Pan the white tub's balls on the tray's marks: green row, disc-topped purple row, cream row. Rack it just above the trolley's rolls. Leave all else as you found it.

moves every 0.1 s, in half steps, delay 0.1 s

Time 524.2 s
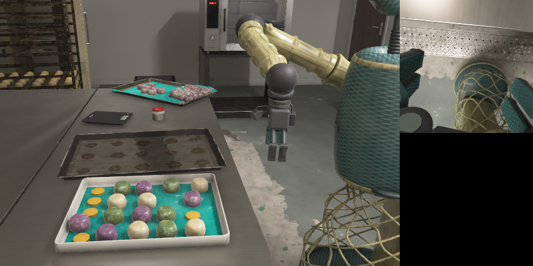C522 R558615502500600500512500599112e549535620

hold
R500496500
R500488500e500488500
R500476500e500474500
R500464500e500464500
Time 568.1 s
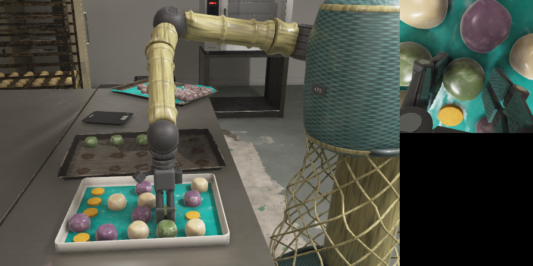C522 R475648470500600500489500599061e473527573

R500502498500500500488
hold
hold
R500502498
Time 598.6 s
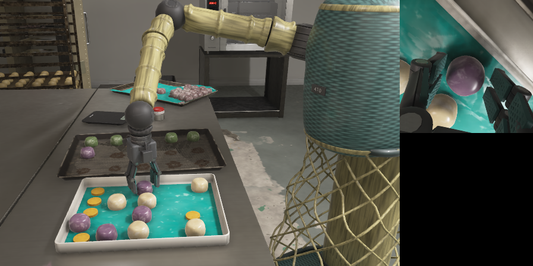C522 R455646506500600500586500551065e472523605

R500512498
hold
hold
R500500498500502500485
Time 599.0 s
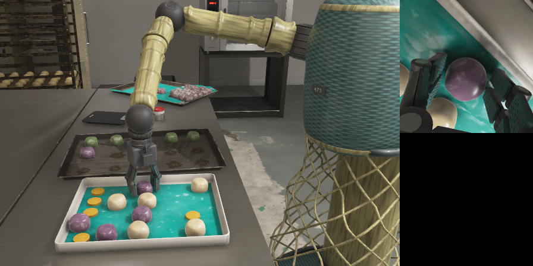C522 R455647506500600500586500551065e472524605

hold
R500502498
hold
hold
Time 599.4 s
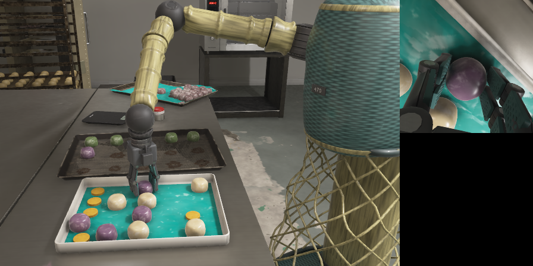C522 R455647506500600500586500551053e472523605

R500504498502500500496
hold
hold
R500490498
R498472499
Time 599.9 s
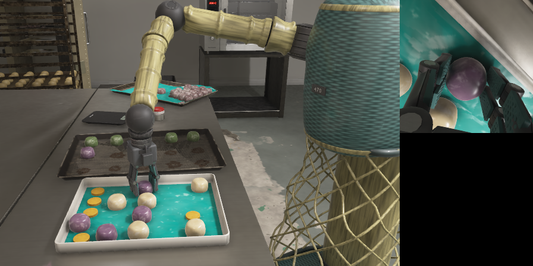C522 R455647506500600500586500551053e472523605

R495444503
R491426515
R476434543
R461460574
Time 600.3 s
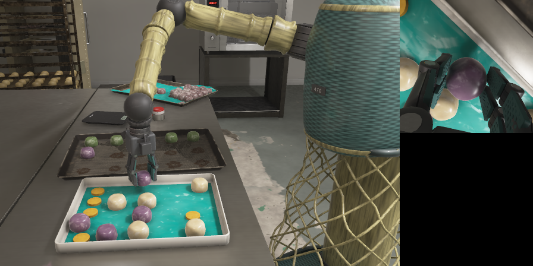C522 R453634509500600500586500551052e474516612

R451484593
R448492597
R448496597
R449498595
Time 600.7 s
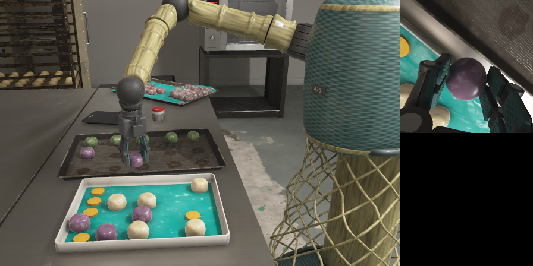C522 R444630526500600500586500551052e477515626

R447500595
R448502597
R448506597
R450506597
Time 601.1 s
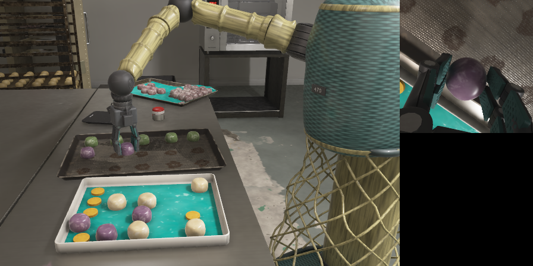C522 R432630550500600500586500551052e482518646

R447506595
R451512593
R458536578
R467558560
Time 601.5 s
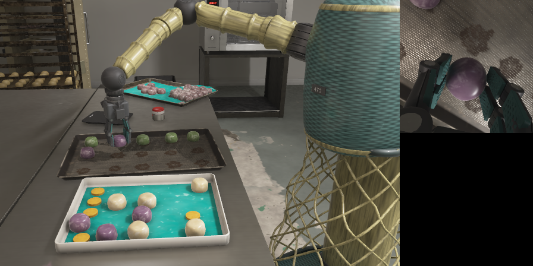C522 R421632571500600500586500551052e486522657

R481566531
R494558508
R501542498
R501526496
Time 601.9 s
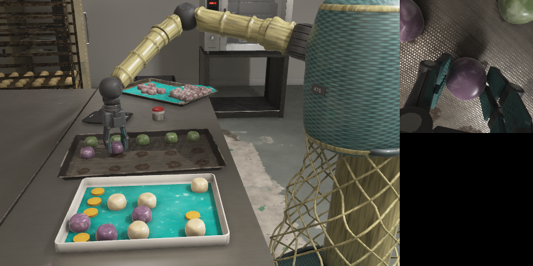C522 R418645577501600500586499551052e485527656

hold
R500504498
hold
hold
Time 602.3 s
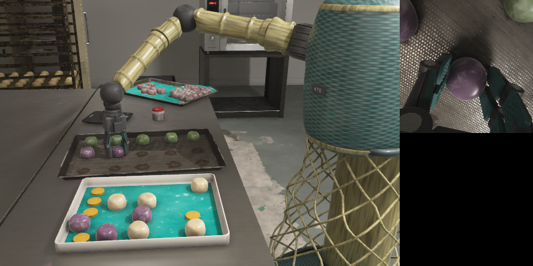C522 R418647577500600500586500551052e485528655

R500502498500500500512
hold
hold
hold
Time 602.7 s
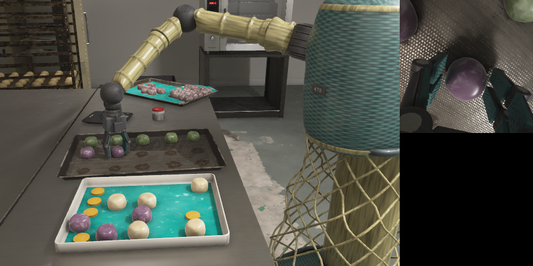C522 R418648577500600500586500551065e485528655

R500494498
R500482498
R499460494
R500434492e513480517
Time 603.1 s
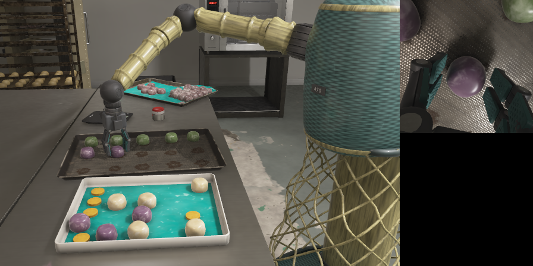C522 R418643577500600500586500551065e486526657

R508422473
R519430444
R529452417
R536478403
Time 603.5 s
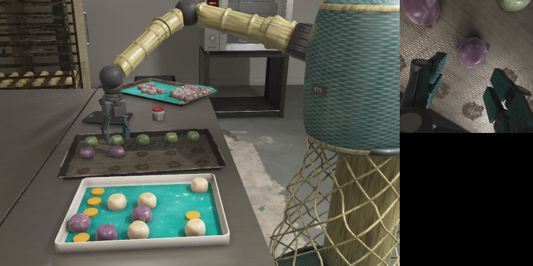C522 R422628567500600500586500551065e486520654

R536494396
R536498396
R538498394500502500500
R538498394500504500500
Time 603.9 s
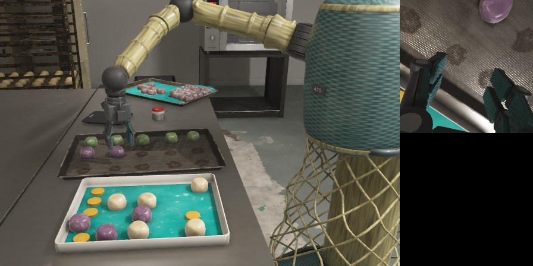C522 R430627545500600501587500550065e480516640

R538500394
R538502396498504499500
R536502396
R536502396500504500500
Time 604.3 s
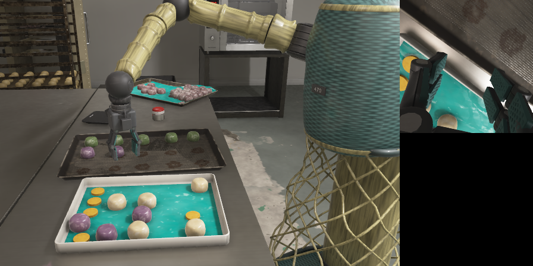C522 R438627523500600500588500548065e476514622

R538502394
R538502394500502500500
R538504396498504500500
R536506396
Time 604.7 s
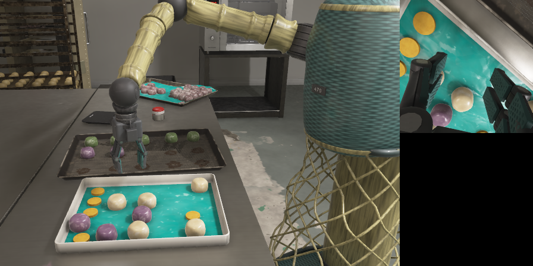C522 R447627500500600500589500545065e474514603

R536506396
R538506396
R537508400
R533510407
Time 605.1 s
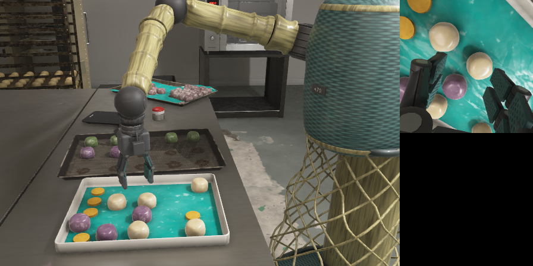C522 R455628479500600500589500545065e474516583

R524518430
R513526462
R504522484
hold
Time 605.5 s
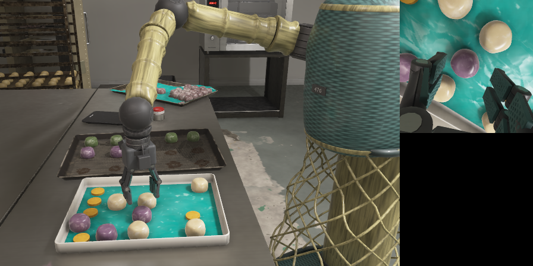C522 R459632469500600500589500545065e475519574

hold
hold
R499512496
R497524497
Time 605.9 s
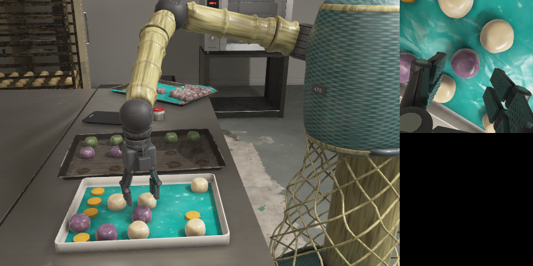C522 R459633469500600500589500545065e474519574

R498542499
R498554499
R498554499
R500544498
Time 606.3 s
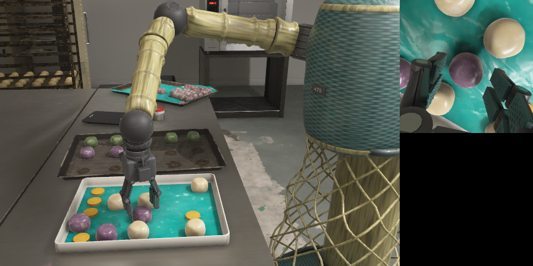C522 R459643469500600500589500545065e474525572

R499530496
R500520498
R500512498
hold
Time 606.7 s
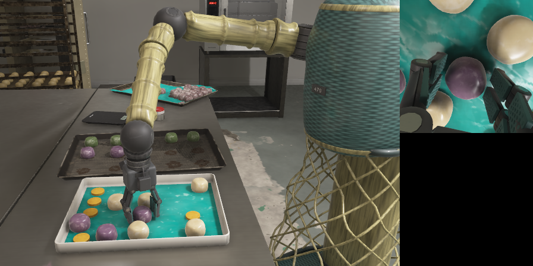C522 R459647469500600500589500545065e474528571

hold
R498502499500500500485
hold
R500502498
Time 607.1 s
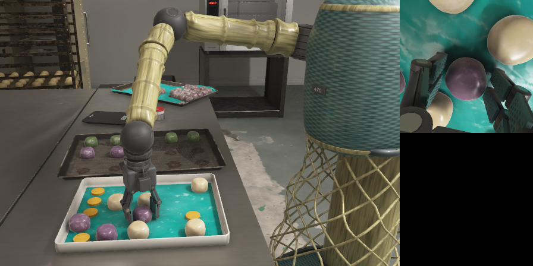C522 R458647469500600500589500545054e474528571

hold
hold
hold
R500490498
R498472499
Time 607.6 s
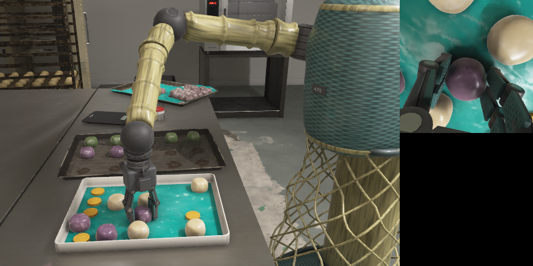C522 R459647469500600500589500545053e474527571

R497446503
R498430515
R493436545
R489458579
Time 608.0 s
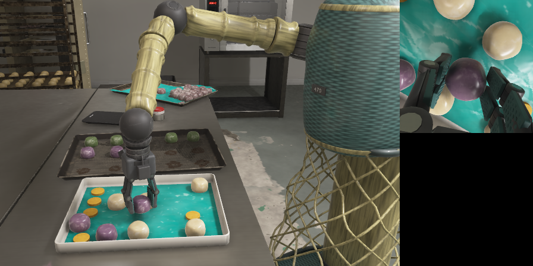C522 R458635471499600499589501545053e474519578

R483480599
R483492605
R483498605
R483498605
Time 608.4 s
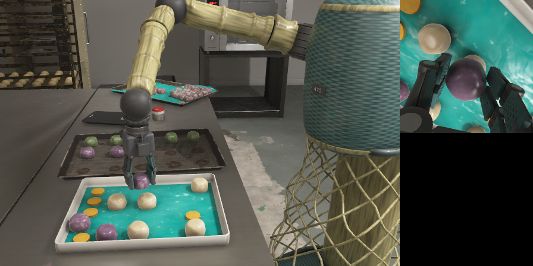C522 R455630493500600499589501545053e473514600

R485500607
R483500607
R483502605
R485502605
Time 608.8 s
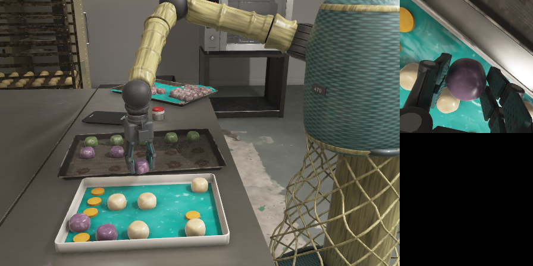C522 R452630514500600499589501545053e475513616

R485502605
R483502605
R483502605
R483502605
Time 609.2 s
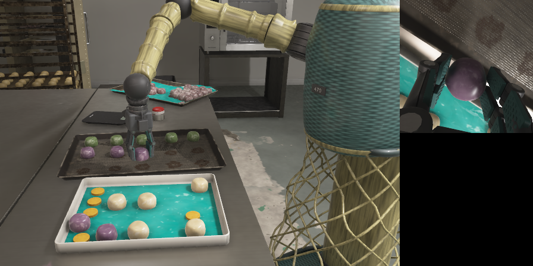C522 R448630540500600499589501545053e482514642

R485506605
R484506603
R483506605
R484510601
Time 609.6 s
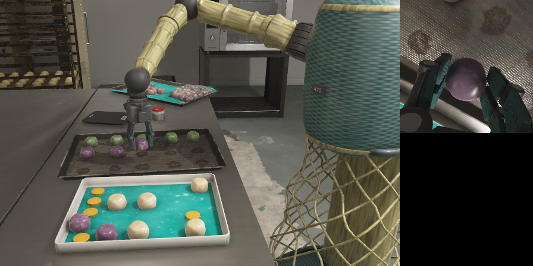C522 R444631563500600499589501545053e491517662

R488536583
R490560560
R493568531
R498558507502500500500
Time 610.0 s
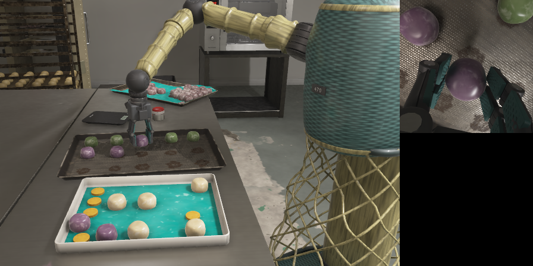C522 R442640580500600499589500545053e494523670

R500540498
R501524498e495514497
R500510498
hold
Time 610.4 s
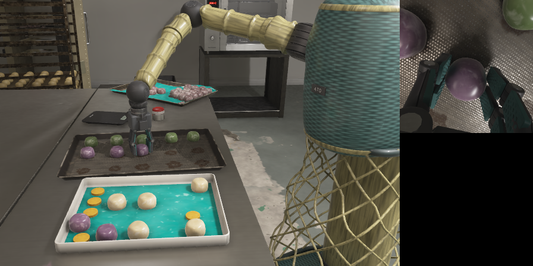C522 R442647581500600500589500545053e492525668

hold
hold
hold
R500502498500500500511
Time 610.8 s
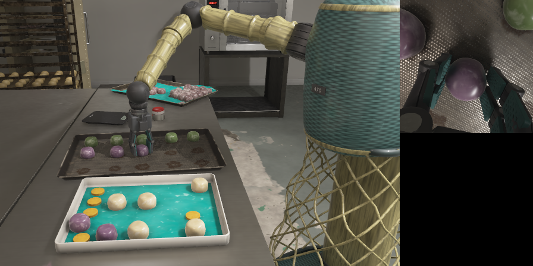C522 R442647580500600500589500545053e492525668

hold
hold
R500500498
R500498498
